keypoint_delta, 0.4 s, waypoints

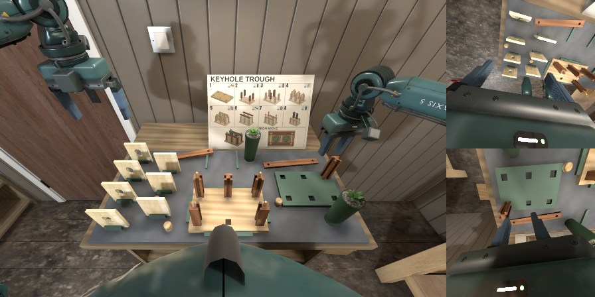R 321 383 376, -1 100 0, -99 -1 -17, 43. L -294 246 365, 0 100 -1, 100 0 0, 110. Base. Head 0 45. Camera 557, 0 71 71, 100 0 0

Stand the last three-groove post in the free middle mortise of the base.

R543523509502500490501501511 L500500500 B500500500
